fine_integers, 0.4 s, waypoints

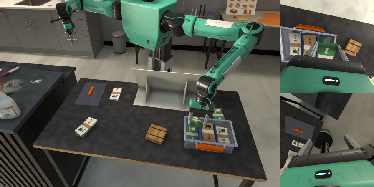R 423 -419 324, 0 -1 -100, -39 -92 1, 110. L 444 619 168, 26 8 -96, 48 -88 6, 63. Base. Camera 1097 824 893, -58 -51 -64, -64 77 -2
42273,-41903,32354,30676,-6256,34,11000,44373,61904,16841,-30045,-7804,-4256,6255,0,0,0

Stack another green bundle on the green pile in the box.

42360,-41937,32306,30681,-6174,53,11000,44465,61910,11979,-30042,-7834,-4239,5559,-14,61,2
